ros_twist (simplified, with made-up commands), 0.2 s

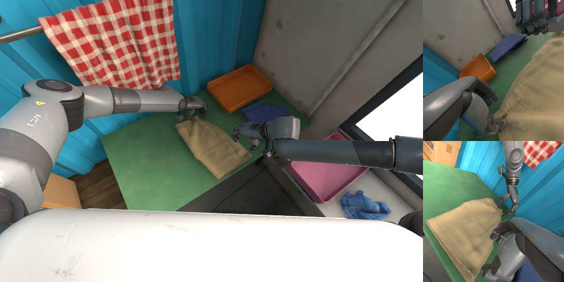R 462 -123 81, -1 1 -100, 61 80 0, 56, tips 17 11 123, 27 83 125, 6 83 125, -16 83 121. L 621 87 39, 3 -3 -100, -55 84 -4, 40, tips 17 -18 124, 26 -75 125, 6 -75 125, -15 -76 121. Base. Head 2 62. Camera 115 2 741, 47 2 -88, 4 -100 0

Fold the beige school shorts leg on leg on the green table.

right_twist: {linear: {x: 0.000, y: 0.000, z: 0.000}, angular: {x: 0.00, y: 0.00, z: 0.00}}
right_gripper: {position: 0.056}
right_thumb: {thumb_x: 0.000, thumb_y: 0.000, thumb_z: 0.000}
right_index: {index_x: 0.000, index_y: 0.000, index_z: 0.000}
right_middle: {middle_x: 0.000, middle_y: 0.000, middle_z: 0.000}
right_ring: {ring_x: 0.000, ring_y: 0.000, ring_z: 0.000}
left_twist: {linear: {x: -0.014, y: 0.020, z: 0.035}, angular: {x: -0.03, y: -0.04, z: 0.00}}
left_gripper: {position: 0.029}
left_thumb: {thumb_x: 0.000, thumb_y: -0.010, thumb_z: 0.000}
left_index: {index_x: -0.005, index_y: 0.015, index_z: 0.000}
left_middle: {middle_x: 0.000, middle_y: 0.015, middle_z: 0.000}
left_ring: {ring_x: 0.000, ring_y: 0.015, ring_z: 0.000}
cmd_vel: {linear: {x: 0.000, y: 0.000}, angular: {z: 0.00}}
head: {pan: 0.00, tilt: 0.00}
